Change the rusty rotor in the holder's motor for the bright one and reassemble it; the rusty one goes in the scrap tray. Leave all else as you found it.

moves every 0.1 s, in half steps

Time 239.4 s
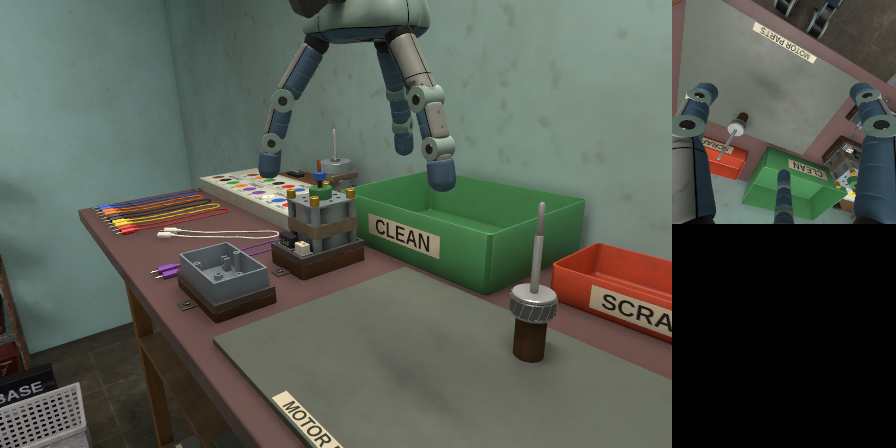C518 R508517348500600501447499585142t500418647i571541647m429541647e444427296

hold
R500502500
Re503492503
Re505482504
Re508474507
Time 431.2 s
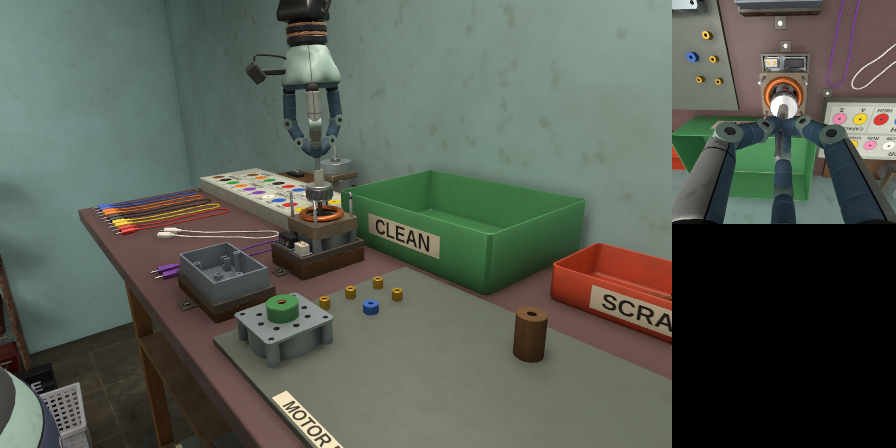C518 R493529435502600496491504599001t500489645i505503644m492503644e451429370

Rt499524483i487487488
Rt499524483
Rt498524484
Rt498524484
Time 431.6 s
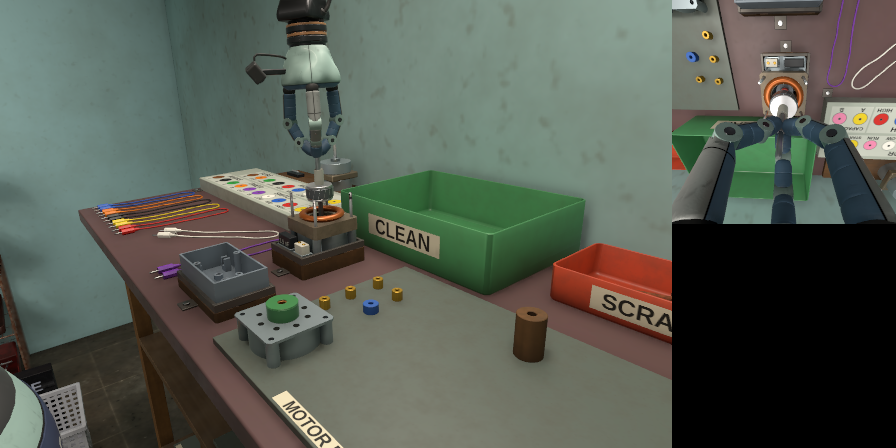C518 R493529435502600496491504599001t500489645i506503644m492503644e451429370

Rt498524484i487487489
R501500498t498524484
R501502498t498524484
R500502500t498524484m521480479
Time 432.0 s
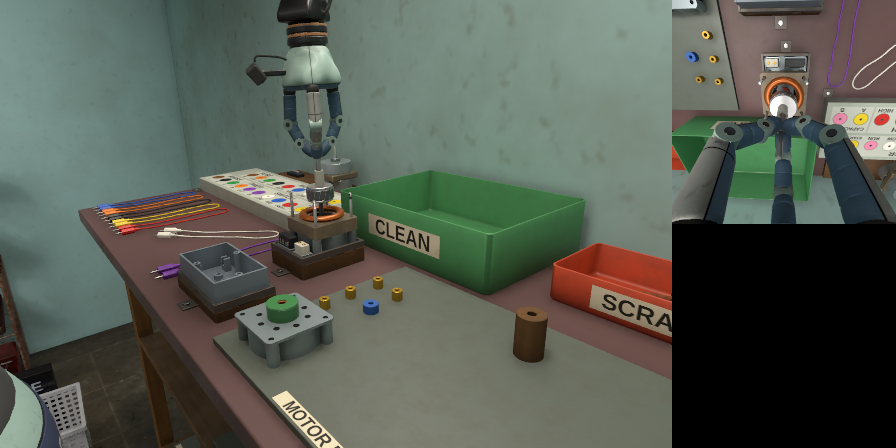C518 R493529434502600496491504599001t500489645i506503644m492503644e451429370

R500502500t498524484
R500502500t498524484
R500504500t498524484
Rt498524483
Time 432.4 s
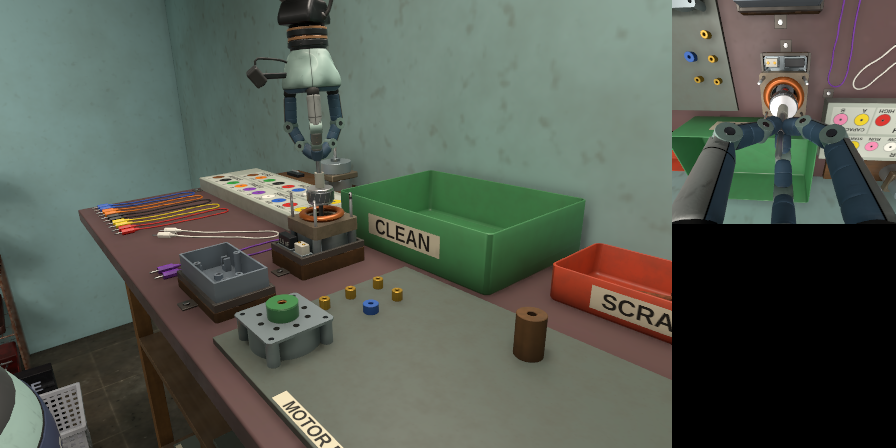C518 R493530434502600496491504599001t500489645i506503644m492503644e451429370

R498502499t498524483
R498502499t498524483
R500502500t498525483i488487489
R500502500t498525483
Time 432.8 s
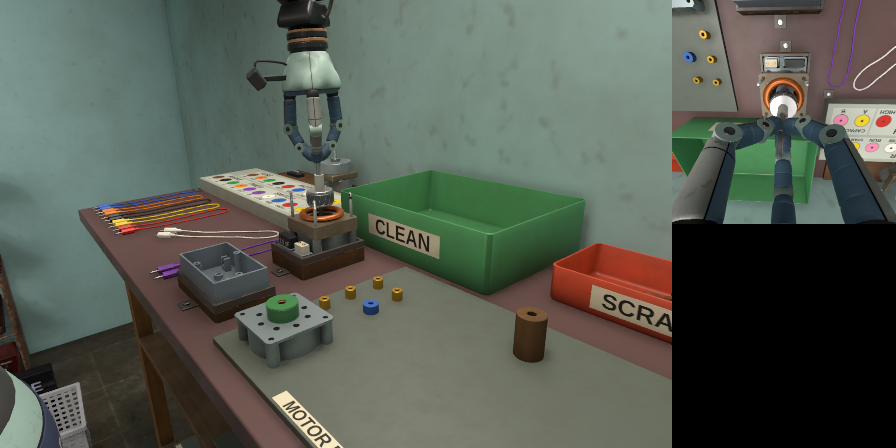C518 R493531434502600496491504599001t500489645i506503644m492503644e451430370

R501502498t498525483
R501502498t498525483
R500502500t498525483
R500502500t498525483
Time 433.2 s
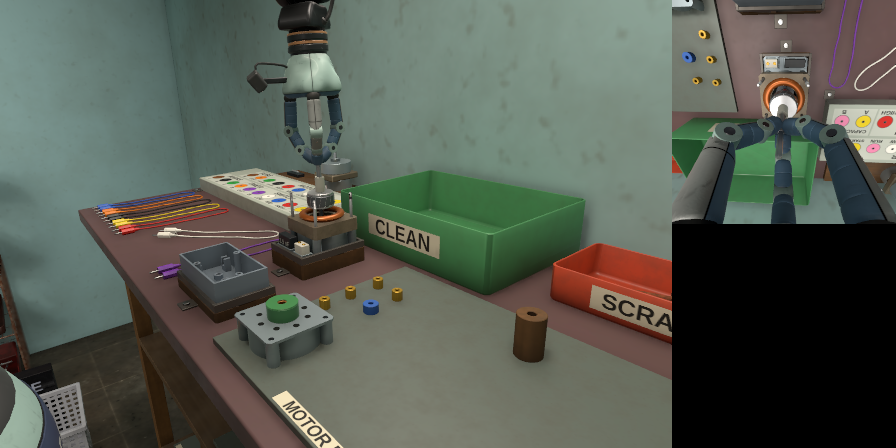C518 R493532434502600496491504599001t500489645i506503644m492503644e451430370

R500502500t498525483
R500502500t498525483
R500502500t498525483
R500504500t498525483
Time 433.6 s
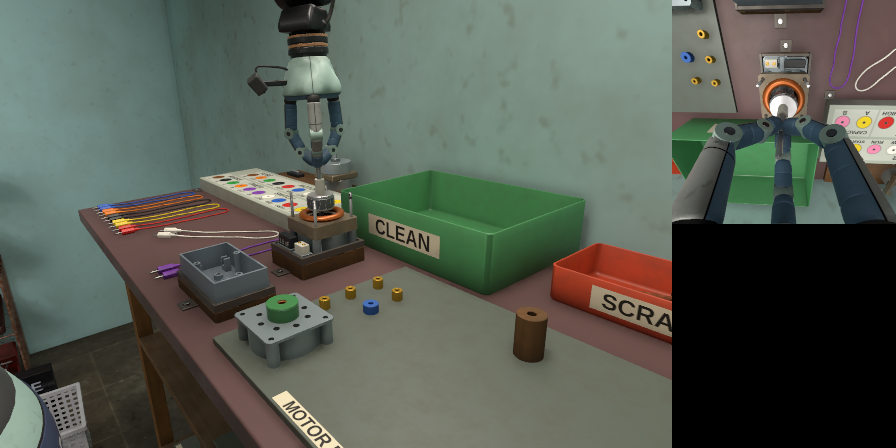C518 R493533434502600496491504599001t500489645i506503644m492503644e452430371

R500508500t498525483i488487490
R500510500t498525483
R500508500t498525483
R501508498t498525483
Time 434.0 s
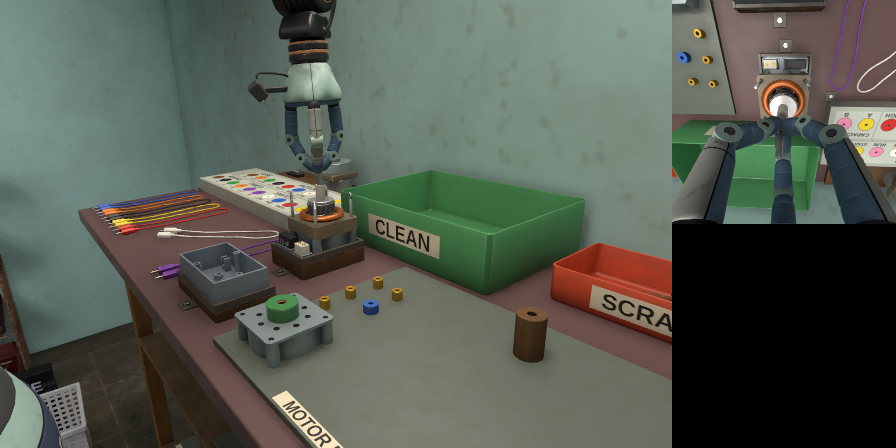C518 R493535434502600496491504599001t500489645i506503644m492503644e452431371

R501508498t498525483
R500510500t498525483
R500510500t498525483
R498510499t498525483
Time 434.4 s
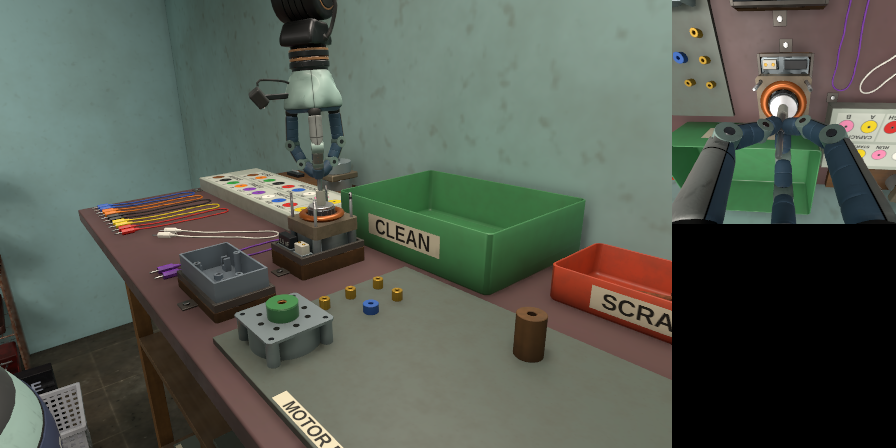C518 R493537434502600496491504599001t500489645i506503644m493503644e453432372

R498510499t498525483i489487490
R500498500t498525483
Rt498525483m520480480
Rt498525483
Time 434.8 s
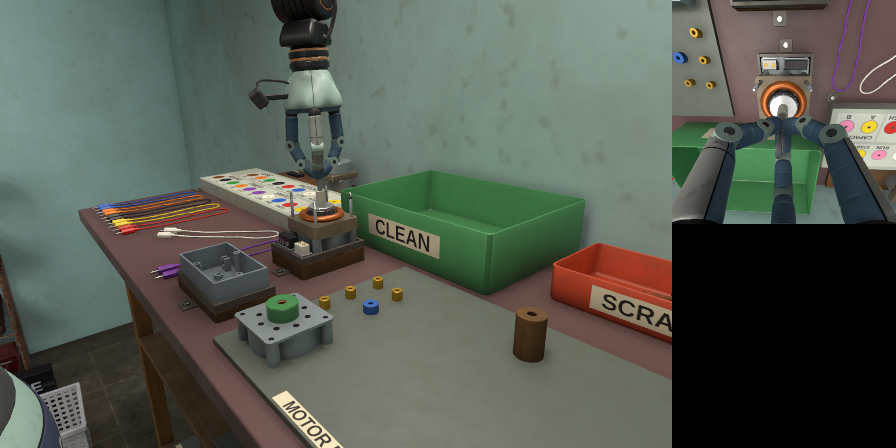C518 R493537434502600496491504599001t500489645i506502644m493503644e453432372

Rt498525483
Rt498525483
Rt498525483
Rt498525483
R500500500t498525483
R500502500t498525483
R500504500t498525483
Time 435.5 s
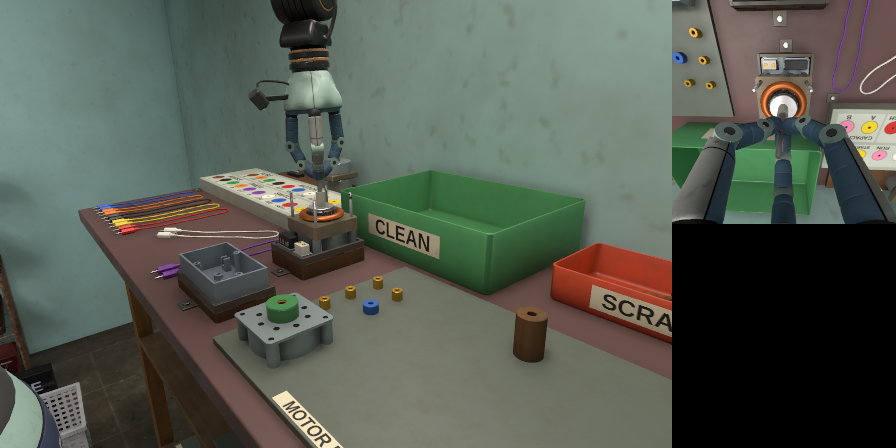C518 R493538434502600496491504599001t500489645i506502644m493503644e453432372

R500504500t498525483
R500504500t498525483i489488491
R500506500t498525483
R500508500t498525483
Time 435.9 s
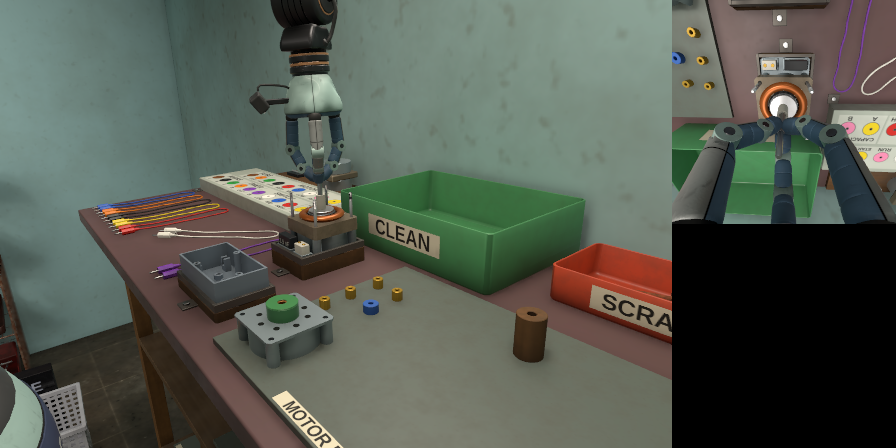C518 R493539434502600496491504599001t500489645i506503644m493503644e453432373

R500508500t498525483
R500508500t498525483
R500506500t498525483
R500504500t498525483
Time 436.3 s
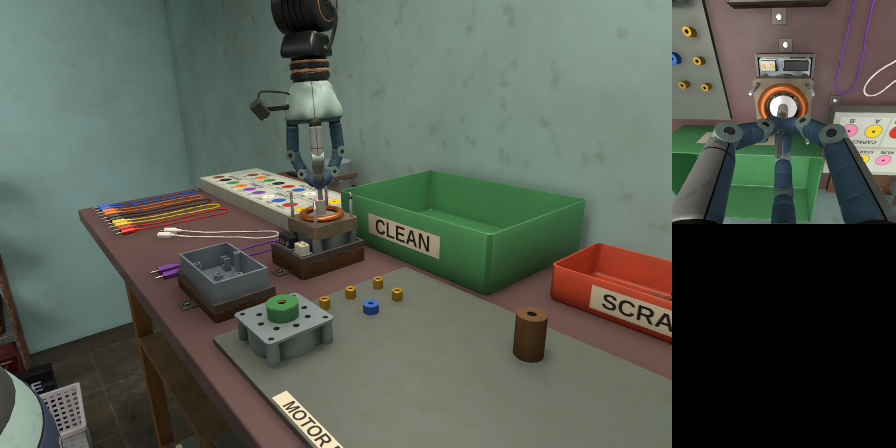C518 R493541434502600496491504599001t500489645i506503644m493503644e453433373

R500504500t498525483
R500504500t498525483
R500504500t498525483
Rt498525483
Rt498525483m520479481
Rt498525483
Rt498525483
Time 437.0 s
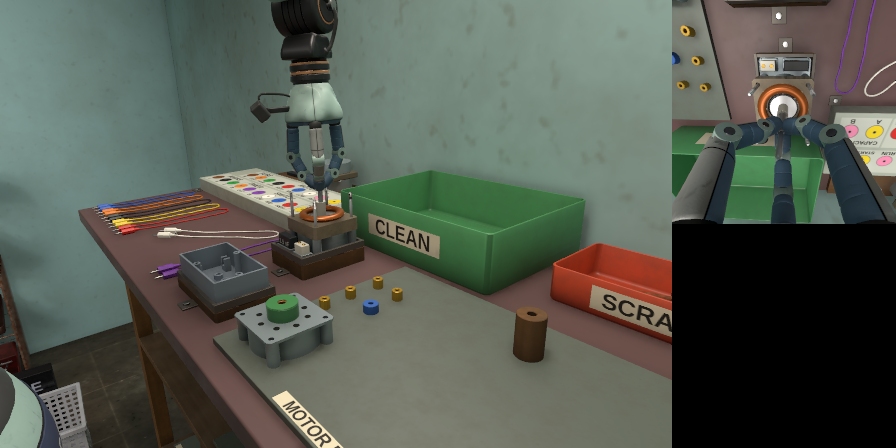C518 R493542434502600496491504599001t500489645i506503644m492503644e454433374

R500498500t498525483
Rt498525483
Rt498525483m520479480
Rt498525483i490488491
Rt498524483i489490491m521481480
R500502500t499512493i495494496m510491492
R500506500502500501500t500499500i500500501m500500501
Rt500498500i502501500m498501500
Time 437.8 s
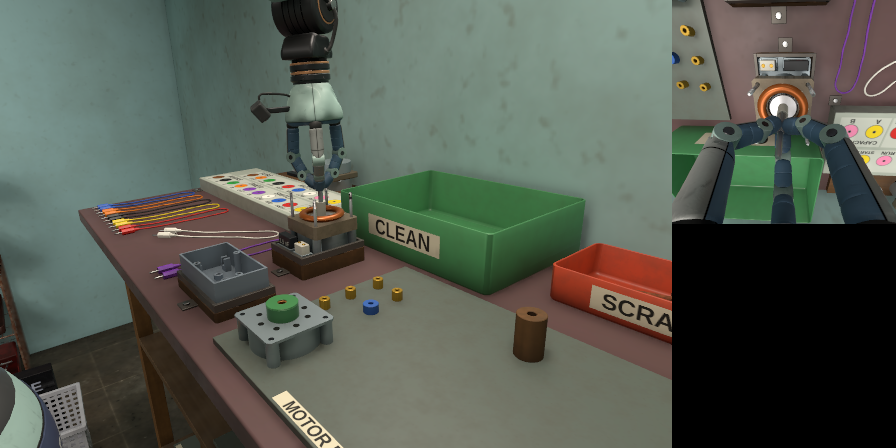C518 R493542434502600497491503600002t500488645i506503644m492503644e454433374

Rt500496500i504502500m496502500
Rt500492500i510506500m491505500
Rt500490500i511507501m489507501
R498500499502500501500t500494501i509506502m492506502
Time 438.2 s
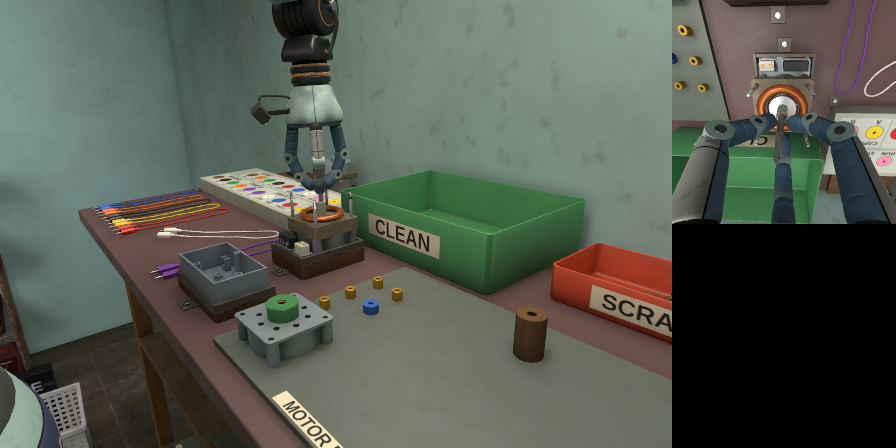C518 R493542434502600497491503600019t500480646i514507644m485507645e454433374

Rt500498501m496503502
hold
Ri501501501
hold
R500498500502500501500
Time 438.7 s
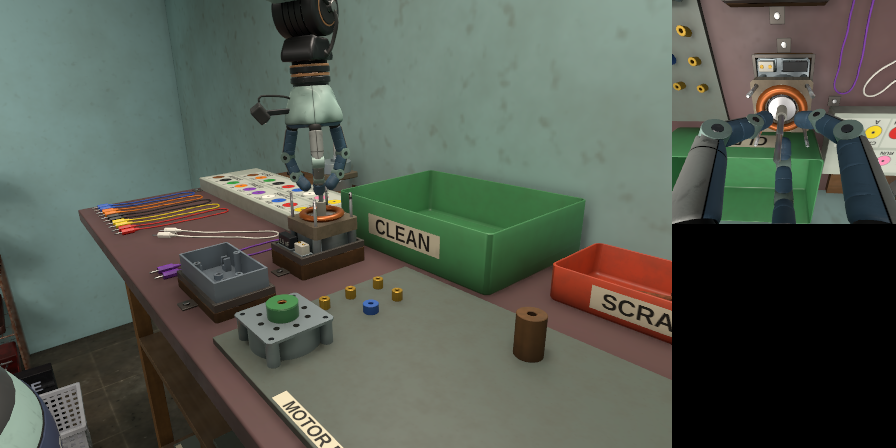C518 R493542434501600498491502600028t500478647i519511646m481511647e454433373

hold
hold
hold
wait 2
R500500500502500501500
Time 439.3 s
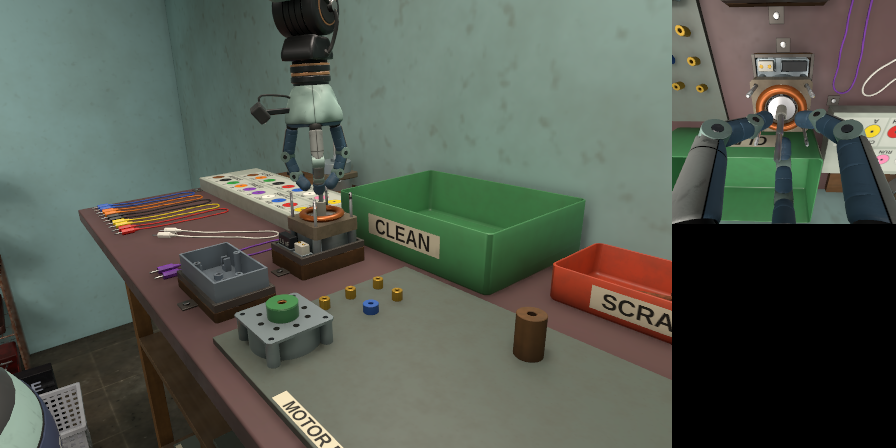C518 R493542434501600499491501600028t500478647i519511646m481511647e454433373

hold
hold
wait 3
R501500498502500501500
hold
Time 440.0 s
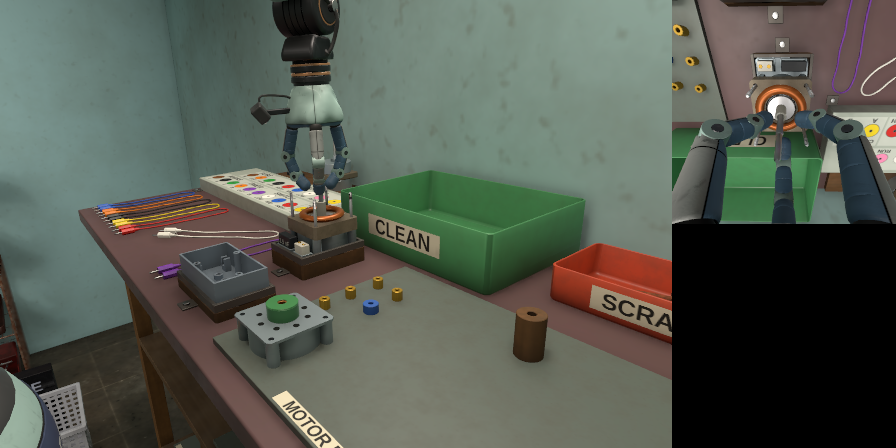C518 R493542434500600500491500600028t500478647i519511646m481511647e454433372

hold
R499492502
R499480502
R500460500
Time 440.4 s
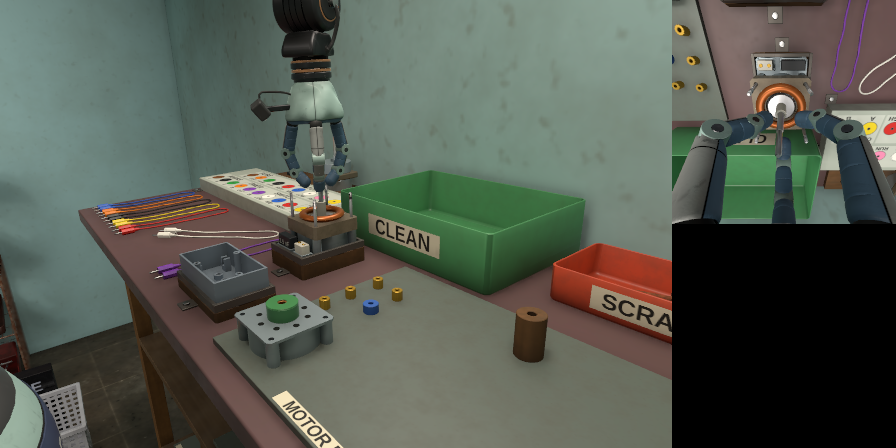C518 R493540434500600500491500600028t500478647i519511646m481511647e453432372

R501440498t500499500i501501500m499501500
R498436484t500489500i510506500m491506500
R494448458
R490474432
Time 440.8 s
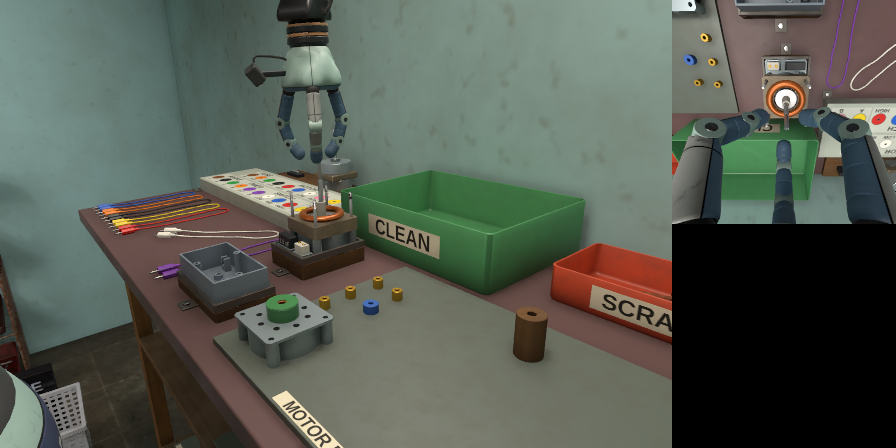C518 R492528430500600501490499600042t500470647i525515647m475514647e450426365

R487506414
R489524406
R488530403
R486530402
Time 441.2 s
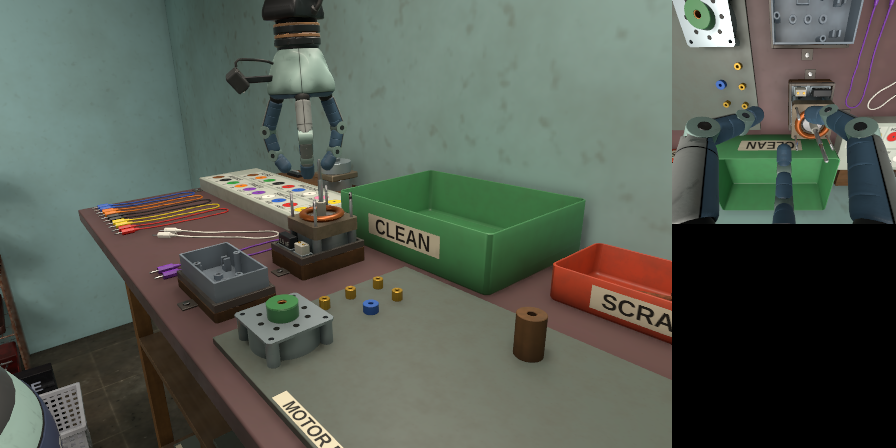C518 R490531411500600501491499600050t500467647i529517647m472516647e446419354

R486528402
R487528405
R487530405499500502500
R487530405
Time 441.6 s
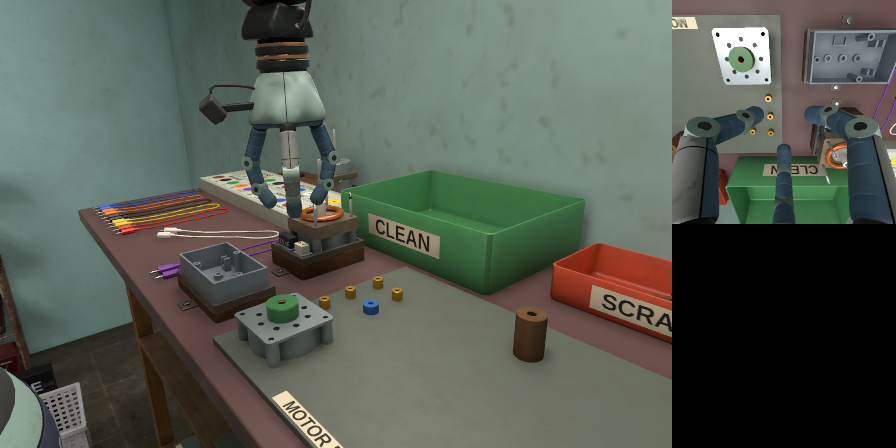C518 R487538389500600501491499600050t500467647i529517647m472516647e443415345

R486530407
R488542418
R491556441
R494556463
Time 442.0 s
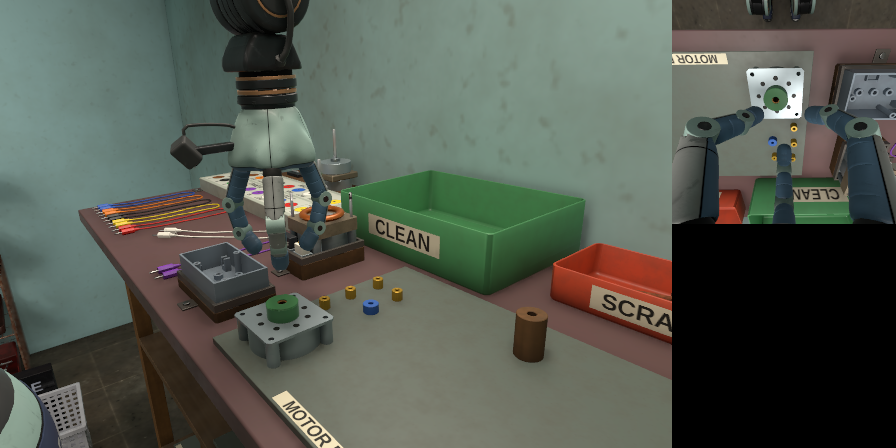C518 R485547372500600501491499600050t500467647i529517647m472516647e444414342

R498546484
R500528496
R500510500
hold
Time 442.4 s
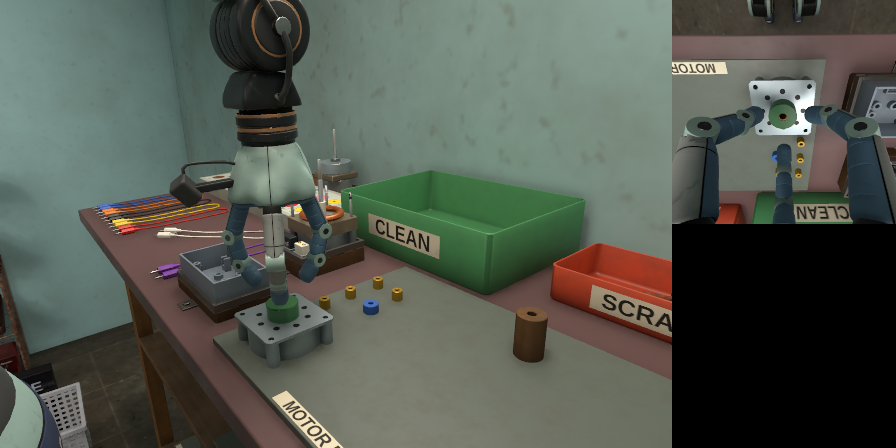C518 R484554370500600500491500600050t500467647i529517647m472516647e448416344

R500500500
hold
R500508500
R501520498t500501500i499499500m501499500
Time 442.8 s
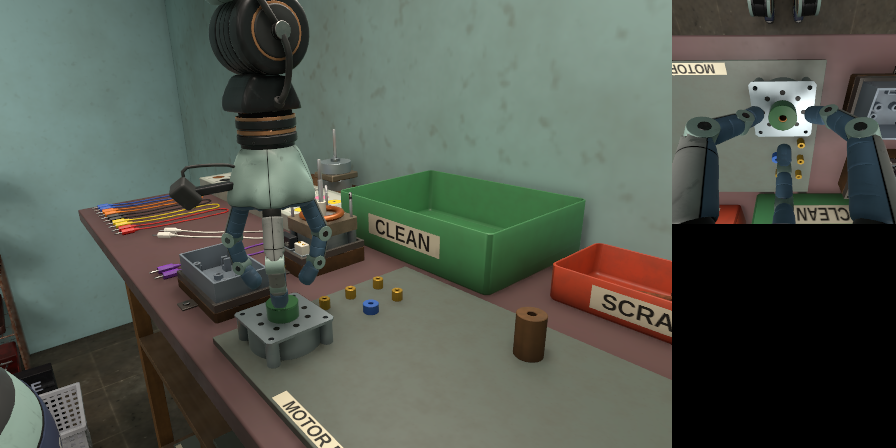C518 R484555370500600500491500600050t500467647i529517647m472516647e449417345

R501528498t500505500i496497500m505497500
R501530498
R500520500t500505500i496498500m505497500
R500510500t500505500i496498500m505497500
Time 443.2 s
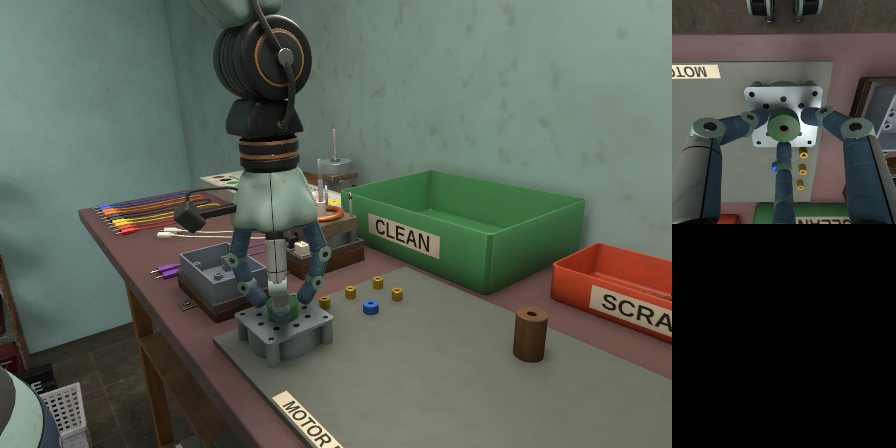C518 R484560370500600500491500600040t500472647i525514647m477514647e453419347

R500502500t500505500i496498500m505497500
Rt500505500i496498500m505497500
Rt500499500i496498500m501499500
Rt500501500i499500500m502499499
Rt500507497i493496497m508495496
Rt500512495i488493494m514492493
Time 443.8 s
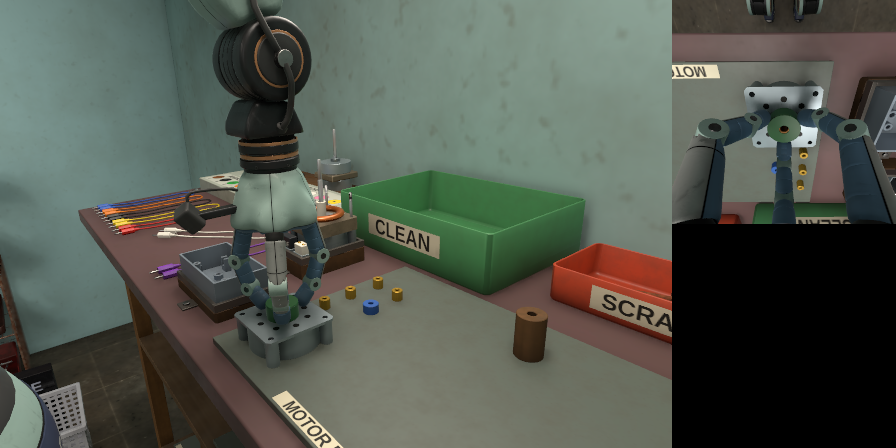C518 R485560370500600500491500600033t500476647i522512647m480512647e453419348

Rt500511496m513492494
R500488500
R500472500t500509497
R500448500
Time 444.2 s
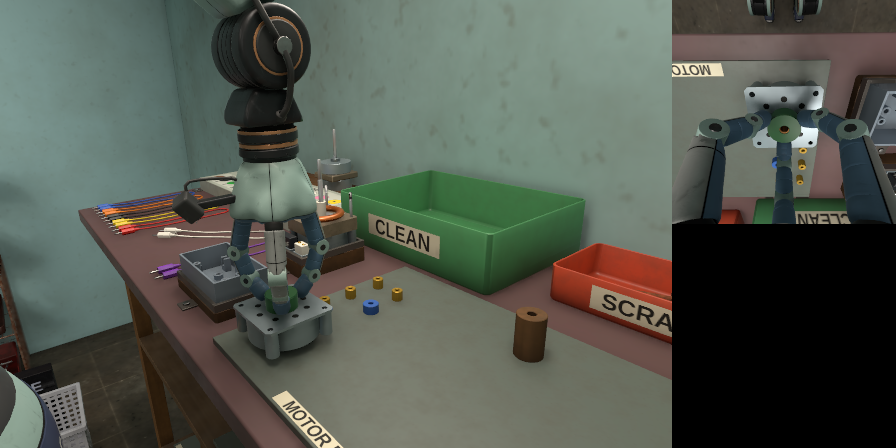C518 R484556370500600500491500600031t500476646i521512646m480511646e451418346

R500420500
R500400500t500511496i488492494m513492494
R500392500t500512495i486492493m515491493
R503394508t500514494i484491492m516490492
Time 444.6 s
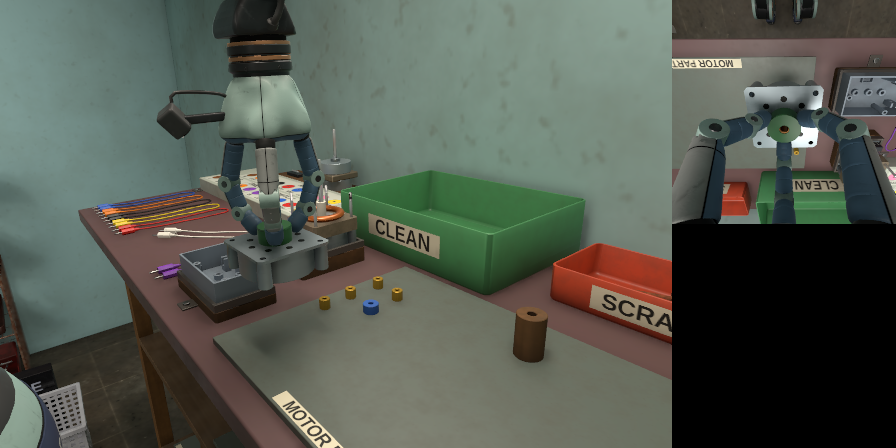C518 R484535370500600501491499600031t500476646i521512646m481511646e436411336

R505396524
R508418552
R512448582
R517476601
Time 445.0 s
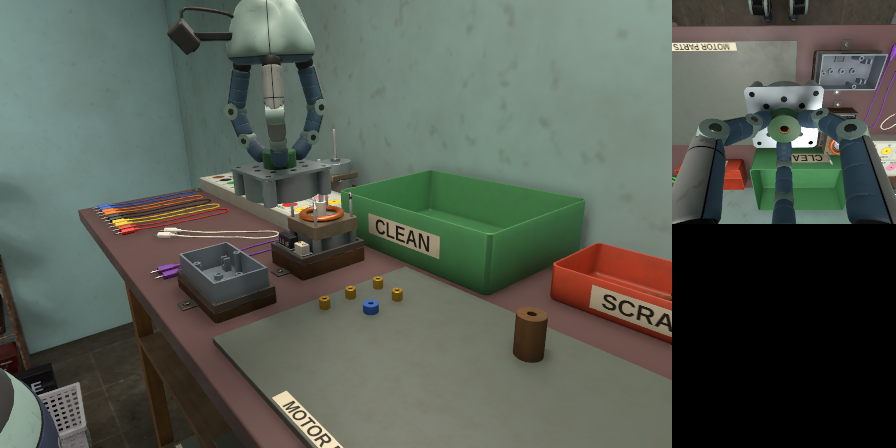C518 R486519383500600500491500600031t500476646i521512646m481511646e431409333

R518490608
R516494608
R516494609
R516494608501502498500
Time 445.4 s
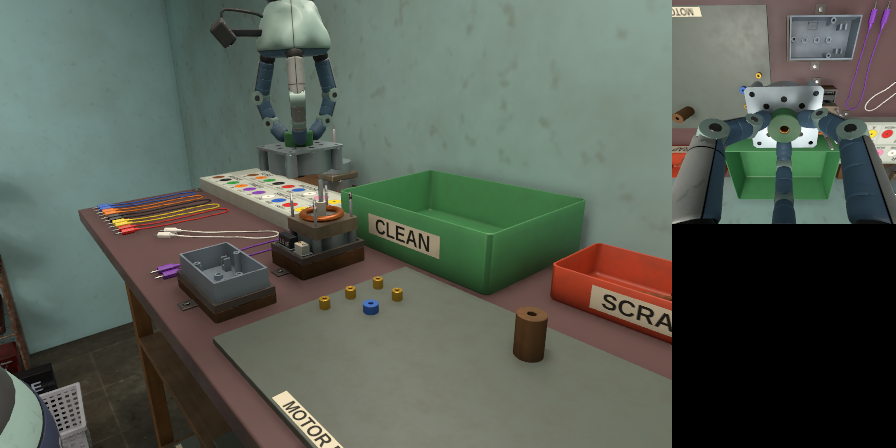C518 R490518406500600500491500600031t500476646i521512646m481511646e440414345

R516496609
R515496607i485490492
R515496600
R512500577
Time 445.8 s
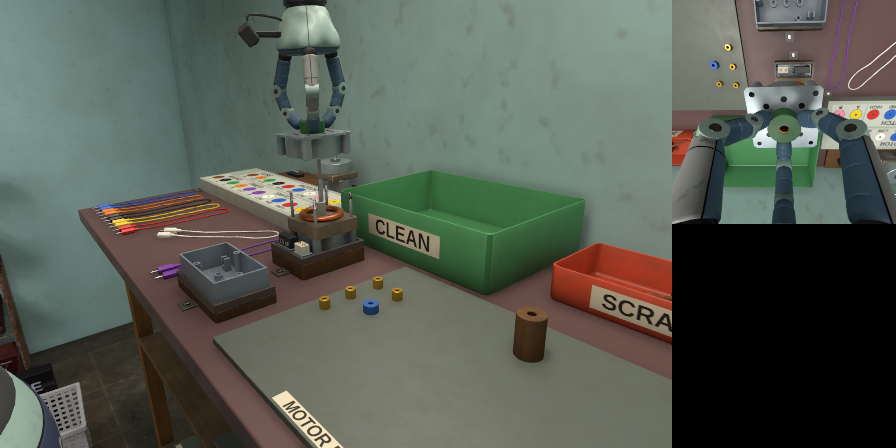C518 R493517429500600499491501600031t500476646i521512646m481511646e447422360

R508506552
R503506528
hold
R500500500
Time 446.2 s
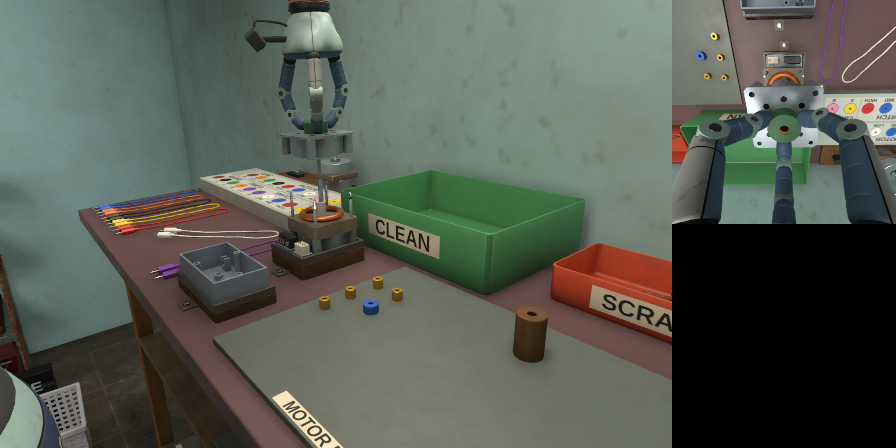C518 R494518434500600500491500600031t500476646i521512646m481511646e449426365

hold
hold
R502504501
R502510501
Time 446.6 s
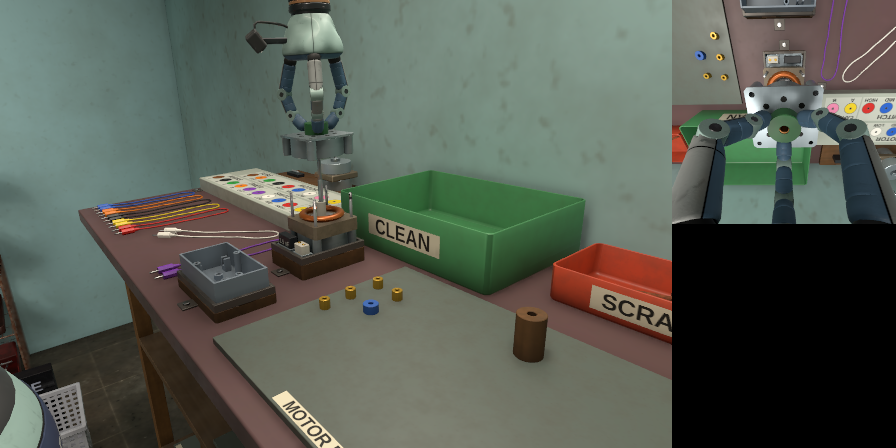C518 R494519434500600500491500600031t500476646i521512646m481511646e449426365

R500514500500502500500
R500516500
R500522500500502500500
R500528500
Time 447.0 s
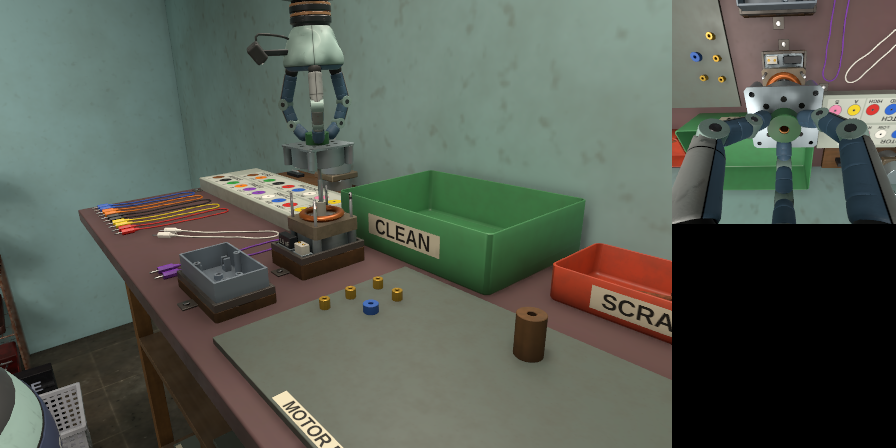C518 R494523434500600500493500600031t500476646i521512646m481511646e450427366

R500530500
R500530500
R500532500
R498530499
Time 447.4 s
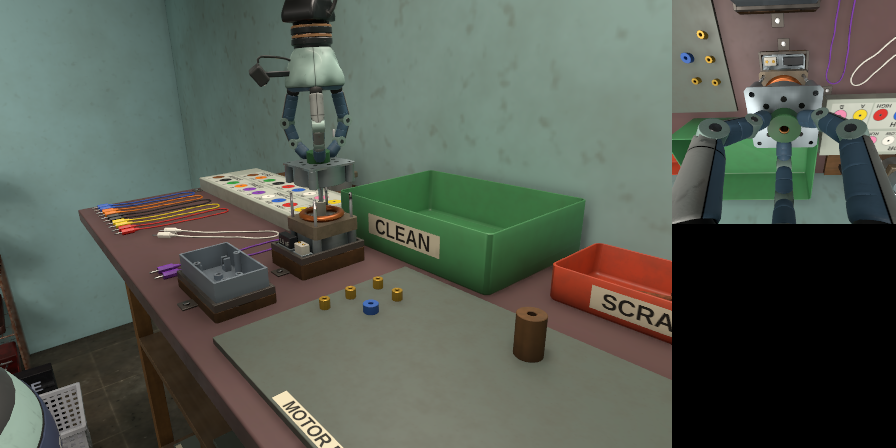C518 R494530434500600500493500600031t500476646i521512646m481511646e452428368

R500518500
hold
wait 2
R500500500
R498504499
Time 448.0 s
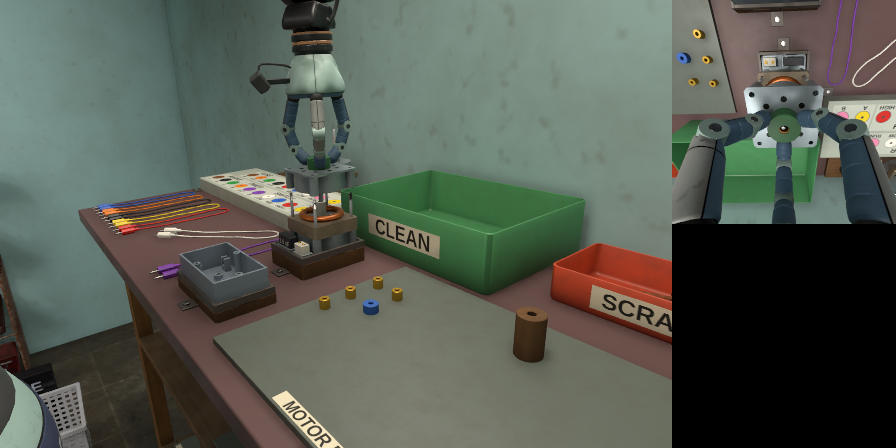C518 R494532434500600500493500600031t500476646i521512646m481511646e452429369

R498508499
R500510500
R500510500
R500510500
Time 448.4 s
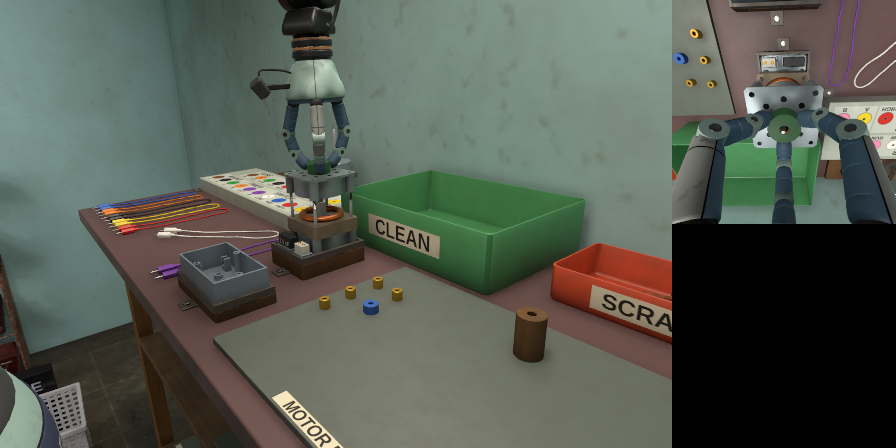C518 R494534434500600500493500600031t500476646i521512646m481511646e452430370

R500510500
R500510500
R500510500i485489492
R500510500
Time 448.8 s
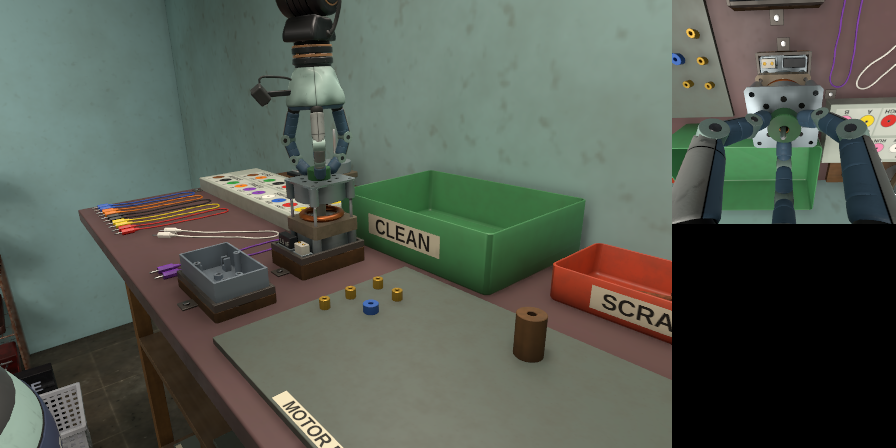C518 R494536434500600500493500600031t500476646i521512646m481511646e453430370

R500510500
R500510500
R500510500
R500510500
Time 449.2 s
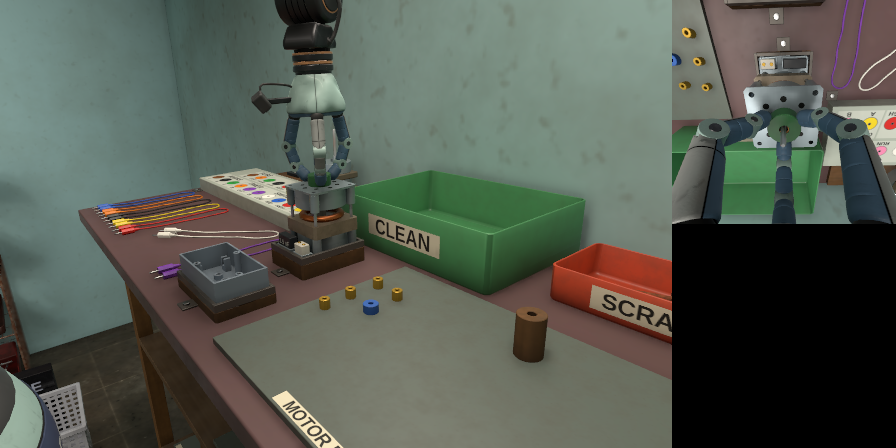C518 R494539434500600500493500600031t500476646i521511646m481511646e453431371

R500510500
R500510500
R500512500
R500512500
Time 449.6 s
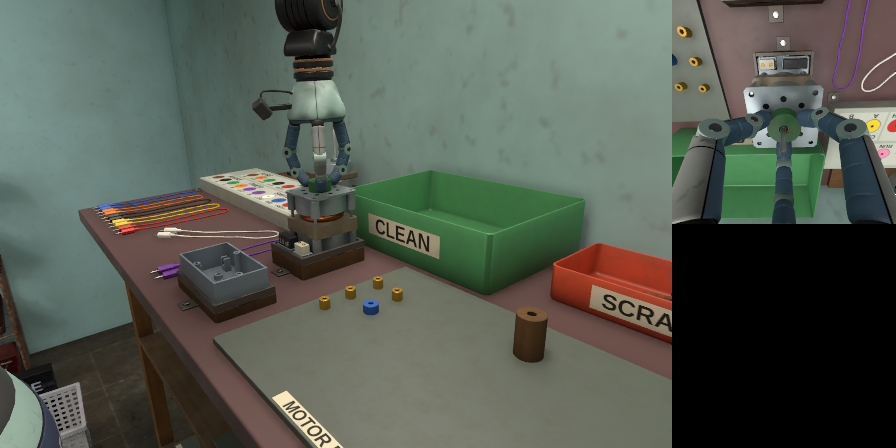C518 R494541434500600500493500600031t500476646i521511646m481511646e454432372

R500510500
R500508500
R498510499m515490493
R499510502
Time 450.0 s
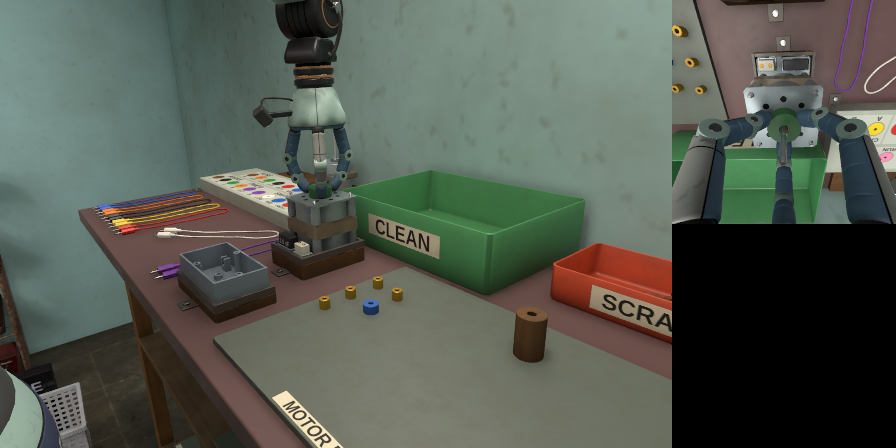C518 R494543434500600500493500600031t500476646i521511646m481511646e455433373

R499508502
hold
hold
R500500500
hold
hold
hold
R500500500
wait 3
Rt500510496i489493495m510493495
R500502500t500503499i497498499m503498499
R500504500t500499500i501501500m499501500
Rt500497500i503502500m497502500
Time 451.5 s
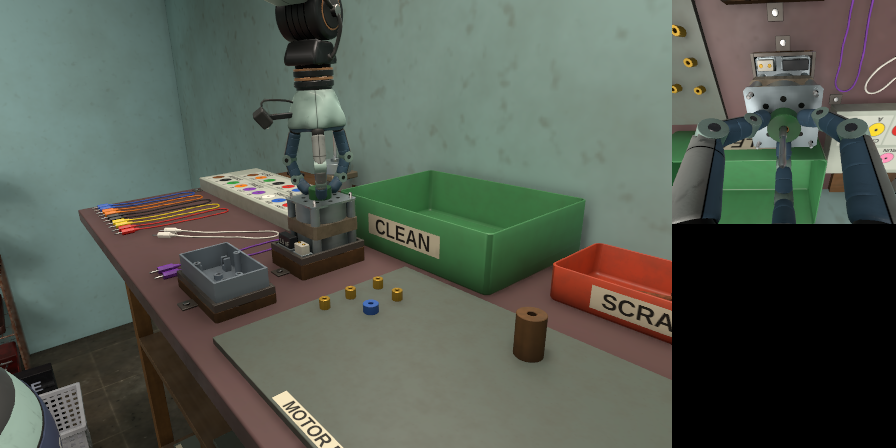C518 R494544434500600500493500600033t500475647i522512646m480511647e455433373

Rt500495500i504502500m494503500
Rt500494500i506503500m492504500
Rt500496500i503502500m495503500
hold
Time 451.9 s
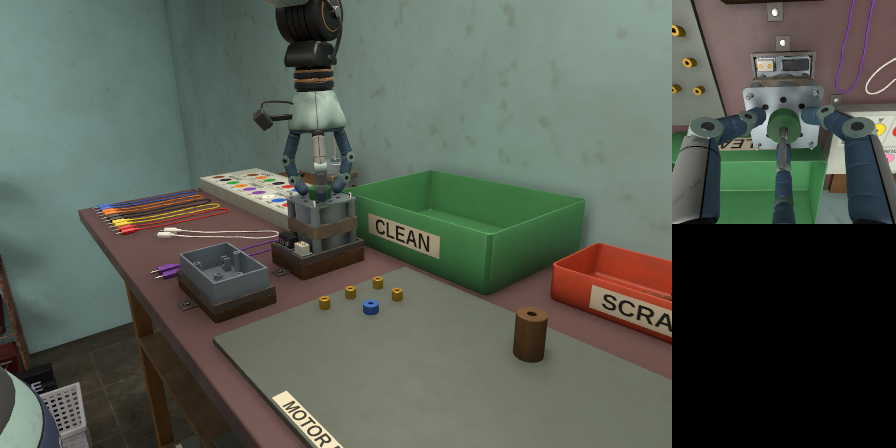C518 R494544434500600500493500600046t500469647i527515646m473515647e455433373

hold
hold
R500496500
R498484499
R498466499t500507500i494497500m505498500
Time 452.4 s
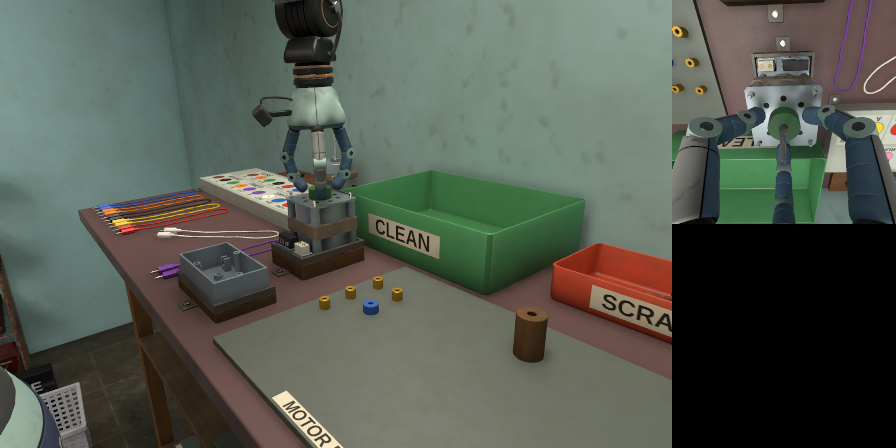C518 R494542434500600500493500600046t500469647i527515646m473515647e454433372

R500440500t500510500i491496500
R502422495500496500500t500505500m504497500
R516424474500484500500t500505500i496498500m504497500
R531440448499470502500i498499500m504497500
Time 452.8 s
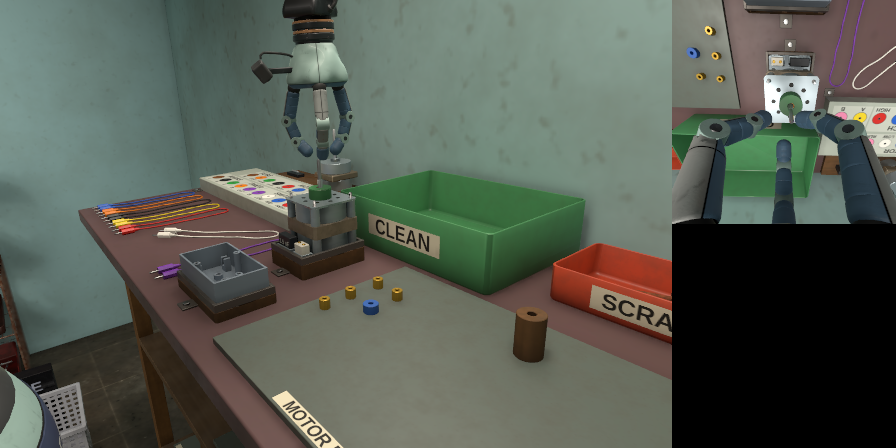C518 R496527430500600501484500599031t500477647i519511646m478512647e451427366

R544468425499454502500t500502499i499499499m503499499
R554488412499444502500t500506498i492495497m508496497
R556496407499442502500t500503499i497498499m504498499
R553504409500444500500t500507498i493496497m508495497
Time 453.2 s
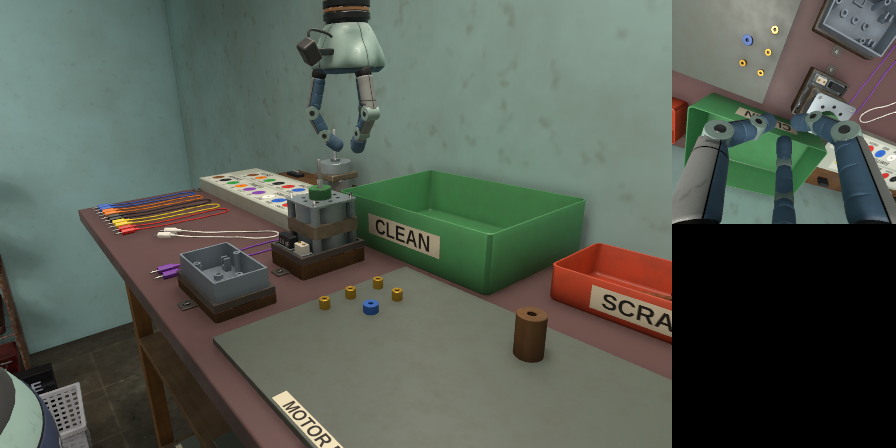C518 R507524411499600501447499585019t500482645i515508645m484509645e453423357

R544526423498452499500t500498501i503502502m498501501
R535550441498462499500t500496501i504502502
R521574468498478499500t500495502
R507586490m497501501
